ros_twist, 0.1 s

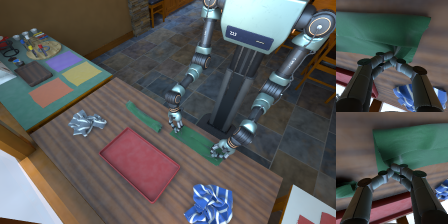R 515 -132 822, 17 26 -95, -4 96 26, 0, tips 0 -4 143, 12 5 145, -12 6 145. L 516 146 821, 20 -28 -94, 7 96 -27, 0, tips 0 4 143, 12 -6 145, -12 -6 145. Base. Camera 998 176 1724, -49 -38 -78, -61 79 0

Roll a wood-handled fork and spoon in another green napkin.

right_twist: {linear: {x: -0.026, y: -0.026, z: 0.015}, angular: {x: 0.02, y: -0.54, z: 0.00}}
right_gripper: {position: 0.000}
right_thumb: {thumb_x: 0.000, thumb_y: 0.000, thumb_z: 0.000}
right_index: {index_x: 0.000, index_y: 0.000, index_z: 0.000}
right_middle: {middle_x: 0.000, middle_y: 0.000, middle_z: 0.000}
left_twist: {linear: {x: -0.027, y: 0.012, z: 0.024}, angular: {x: -0.05, y: -0.45, z: 0.02}}
left_gripper: {position: 0.000}
left_thumb: {thumb_x: 0.000, thumb_y: 0.000, thumb_z: 0.000}
left_index: {index_x: 0.000, index_y: 0.000, index_z: 0.000}
left_middle: {middle_x: 0.000, middle_y: 0.000, middle_z: 0.000}
cmd_vel: {linear: {x: 0.000, y: 0.000}, angular: {z: 0.00}}
